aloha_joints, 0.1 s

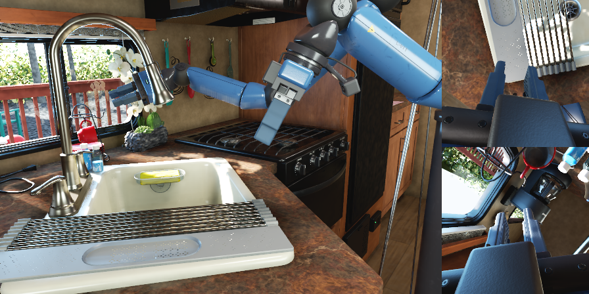R joints 70 37 70 48 -49 84, 449 -863 219, 79 -53 -29, 20 68 -71, 23. L joints -40 46 77 3 -96 -23, 584 -228 208, 30 -34 -89, -88 -46 -13, 28. Torso joints 738. Camera 1082 91 339, -74 -62 -25, -64 77 -2
[-0.703, 0.796, 1.353, 0.060, -1.681, -0.396, 0.30, 1.223, 0.646, 1.228, 0.840, -0.864, 1.471, 0.24, 0.738]

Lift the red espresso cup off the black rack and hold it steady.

[-0.703, 0.804, 1.354, 0.059, -1.690, -0.395, 0.30, 1.222, 0.649, 1.239, 0.831, -0.872, 1.485, 0.24, 0.713]
